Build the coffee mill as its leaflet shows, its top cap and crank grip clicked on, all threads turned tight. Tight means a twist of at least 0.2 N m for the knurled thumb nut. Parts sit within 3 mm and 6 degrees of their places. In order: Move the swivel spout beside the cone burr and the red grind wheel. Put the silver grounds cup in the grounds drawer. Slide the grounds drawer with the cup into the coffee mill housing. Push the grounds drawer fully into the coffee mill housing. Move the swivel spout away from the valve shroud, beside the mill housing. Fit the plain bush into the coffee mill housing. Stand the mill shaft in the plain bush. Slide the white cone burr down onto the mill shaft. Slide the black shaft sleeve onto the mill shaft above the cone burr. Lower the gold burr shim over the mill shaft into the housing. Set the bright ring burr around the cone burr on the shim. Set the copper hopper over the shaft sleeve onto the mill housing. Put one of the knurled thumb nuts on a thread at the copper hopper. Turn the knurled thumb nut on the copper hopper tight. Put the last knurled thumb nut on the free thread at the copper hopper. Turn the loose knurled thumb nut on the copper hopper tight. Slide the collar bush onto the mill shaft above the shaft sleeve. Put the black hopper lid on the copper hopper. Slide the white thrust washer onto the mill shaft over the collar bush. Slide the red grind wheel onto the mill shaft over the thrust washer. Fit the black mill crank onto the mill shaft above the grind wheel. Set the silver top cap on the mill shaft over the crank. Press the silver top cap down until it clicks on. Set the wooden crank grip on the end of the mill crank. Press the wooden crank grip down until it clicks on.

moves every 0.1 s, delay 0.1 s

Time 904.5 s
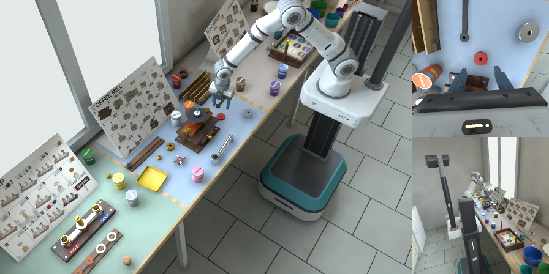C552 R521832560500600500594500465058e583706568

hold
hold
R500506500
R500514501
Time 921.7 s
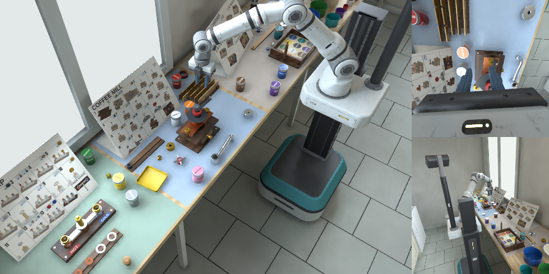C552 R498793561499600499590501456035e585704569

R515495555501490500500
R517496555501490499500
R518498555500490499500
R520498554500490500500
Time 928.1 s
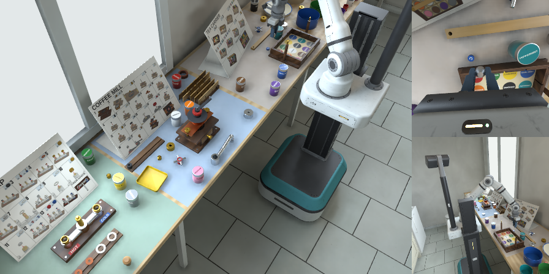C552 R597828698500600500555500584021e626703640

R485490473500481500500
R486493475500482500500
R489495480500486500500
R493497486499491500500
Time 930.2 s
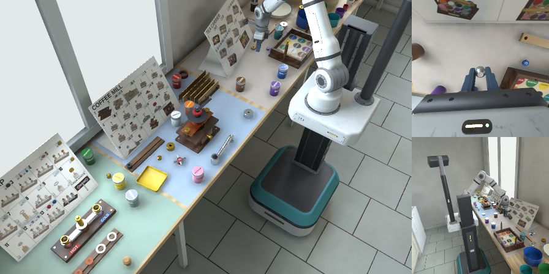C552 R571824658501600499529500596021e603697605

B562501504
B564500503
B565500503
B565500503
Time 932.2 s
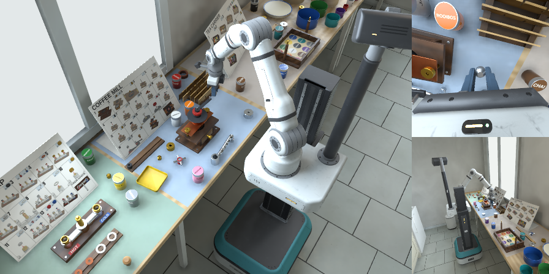C552 R511824575501600500528500596021e545697522

hold
hold
hold
hold
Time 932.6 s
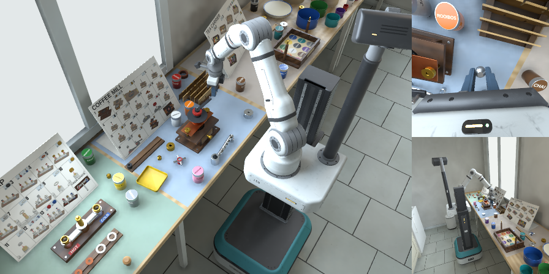C552 R511824575501600499528500596021e545697522

R494494497500498500500 B500500500
R487488493500494500500
R476478487500489500500
R468470482500486500500
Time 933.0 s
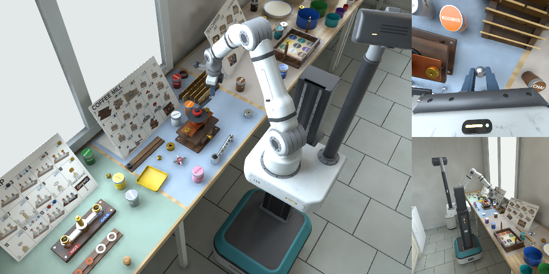C552 R508821573501600499522500598021e544696519

R464465476500483500500
R464465472500482500500
R468467467500481501500
R473470463500481501500
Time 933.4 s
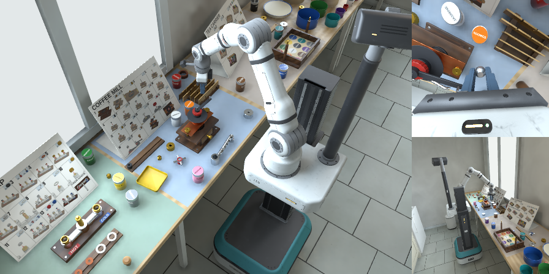C552 R495809564501600500502500600021e542691511

R482475456500481500500
R490481450500481500500
R497489447500482500500
R502495449499484500500
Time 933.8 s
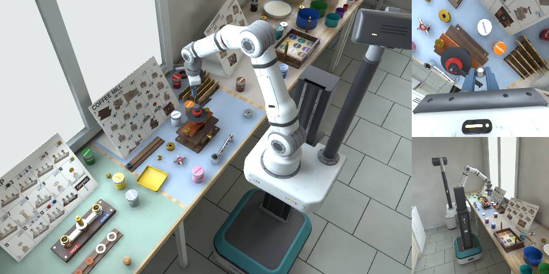C552 R487798547501600501474499597021e544685498

R503504463499489500500
R502510479499494500500
R500509492
hold
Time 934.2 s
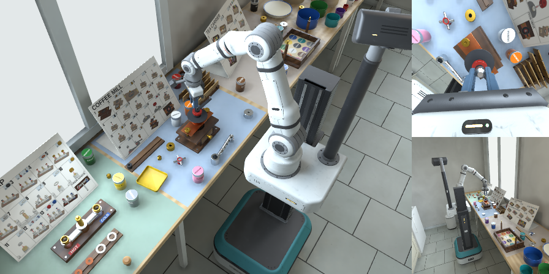C552 R488800531500600500458500591021e546682490

R500500500
hold
R501500501
R503500502
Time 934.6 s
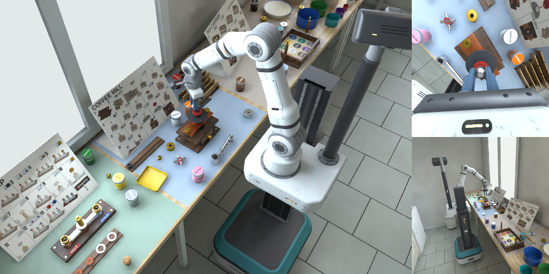C552 R488800530500600500458500591021e546682490

R507500503
R508500504
R508501504500500501500
R505503503
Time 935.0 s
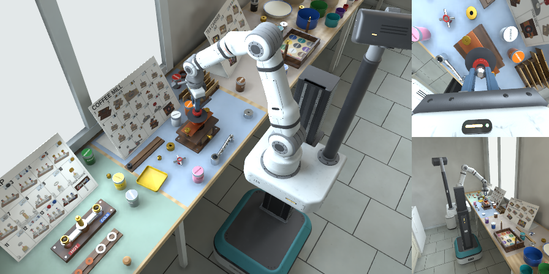C552 R491800532500600500458500591021e547682490

R502506501
R500507500
R500508500
R500507500
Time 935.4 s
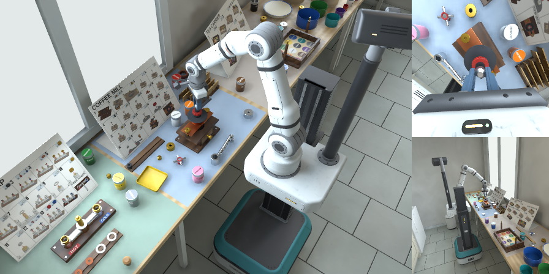C552 R492803532500600500458500591021e547682491

R500506500
hold
hold
hold
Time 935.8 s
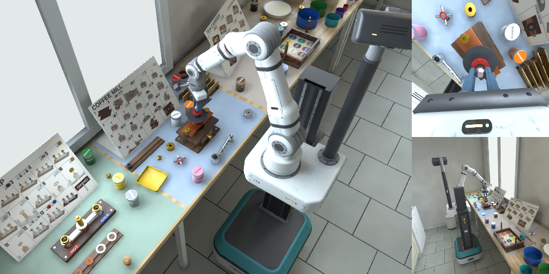C552 R492805532500600500458500591021e546683492

R500500500500500500510
R500500500500500500508
hold
hold
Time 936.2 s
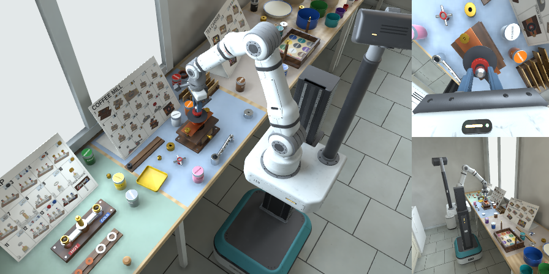C552 R492805532499600500458500591030e546683492

R501498500
R503493501
R505490501
R505488502
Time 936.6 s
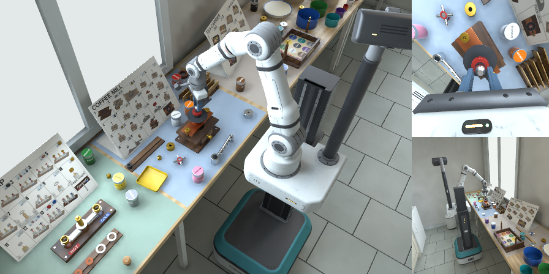C552 R493803533499600500458500591029e548682491

R504491501
hold
R500499500
R499500500500500500471
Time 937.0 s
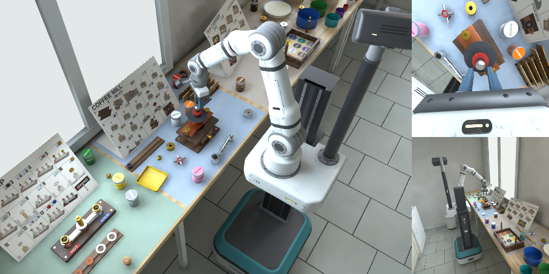C552 R494800533499600500458500591029e549681490

R500500500
hold
hold
hold
hold
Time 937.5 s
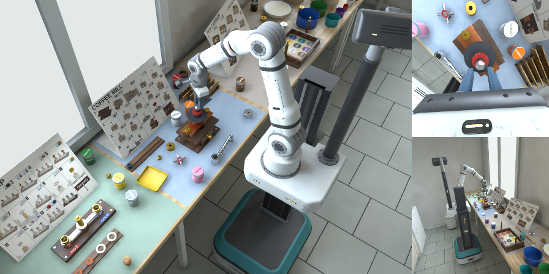C552 R494800533499600500458500591021e549681490

hold
hold
hold
hold
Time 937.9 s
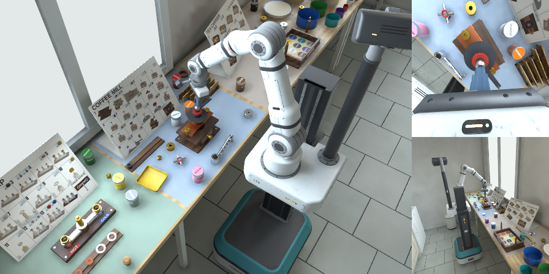C552 R494800533499600500458500591000e549681490

hold
R500504500
R500508500
R500510500
R500512500
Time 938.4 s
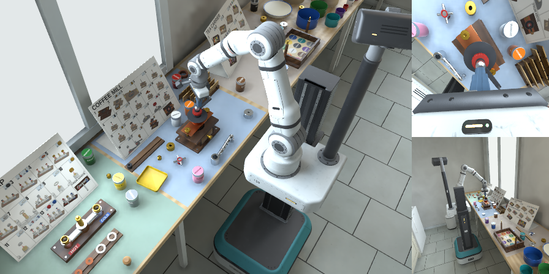C552 R494802533499600500458499591000e549681491

R500515500
R500517500
R500518500
R501518500500500498500
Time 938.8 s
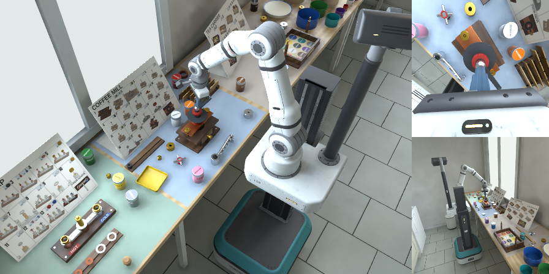C552 R494802533498600500458499591000e548681491

hold
hold
R501510500
R500501498
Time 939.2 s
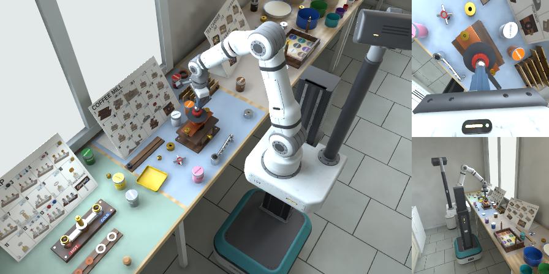C552 R494802533498600500458499591000e548681491

R493487492500499498500
R486476484501497499540
R476482473501496500540
R468499464500495500540
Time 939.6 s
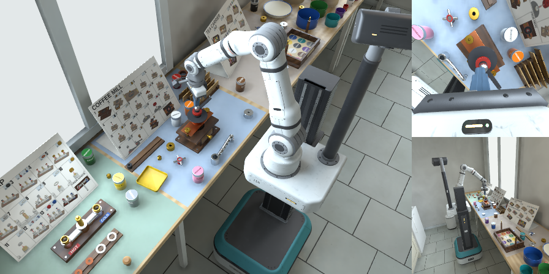C552 R489795527499600501455499589002e550680486

R464511459500494500540
R464514457500494500535
R467513456500494500500
R468514456499494500500
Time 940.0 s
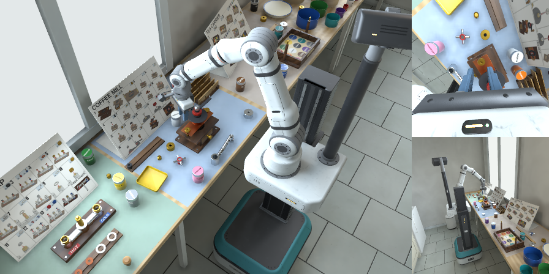C552 R476800512500600501449499586034e543682484

R468514456499495501500
R469513454499495501500
R471512453500495500500
R471512453500495500500
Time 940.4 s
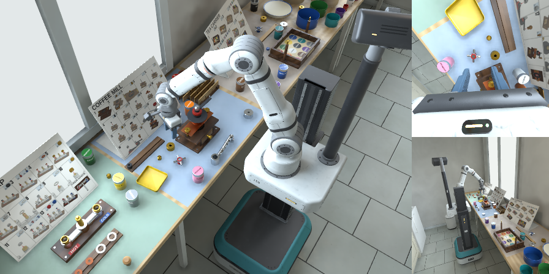C552 R463805493500600501442499582046e533685479

R472512453500495500500
R474512452499495501500
R475512451499495501500
R476512451499495501500
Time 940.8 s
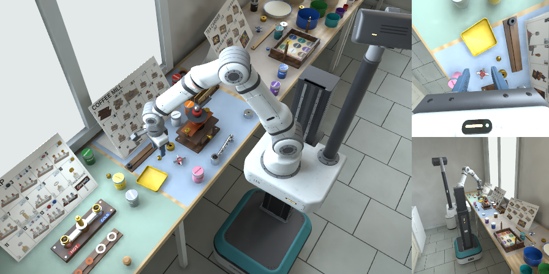C552 R452810473500600501437499577046e523690471

R477511450500495500500
R478510449500495500500
R480510448500496500500
R481511448499496500500
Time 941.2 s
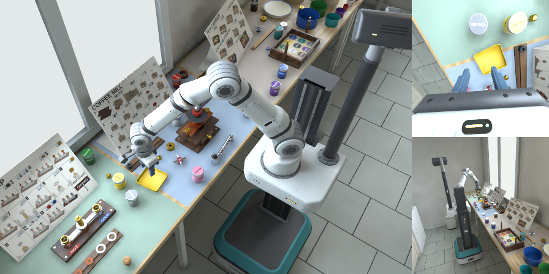C552 R442815450500600501431499572046e513698459

R482510448499496501500
R483510448499496501500
R485509447500496500500
R487510447500496500500
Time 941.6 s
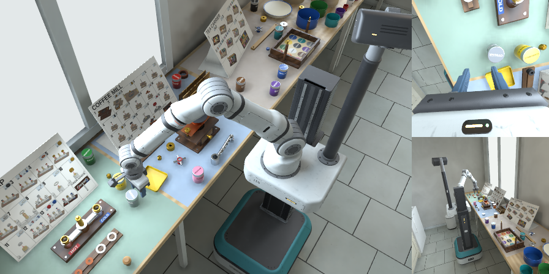C552 R436819431499600501427499569046e509704451

R488509446499496500500
R490509446499496500500
R492509445500496500500
R494509445500496501500
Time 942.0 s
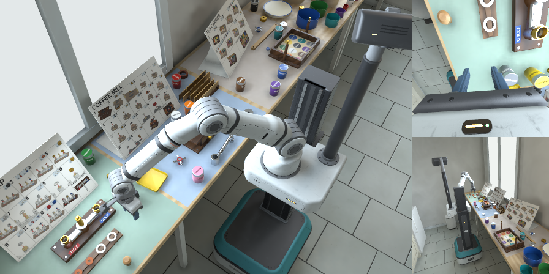C552 R431823405500600501423499564046e503715436

R495508445499496501500
R495509446499497500500
R495512448500497500500
R496515452500497500500
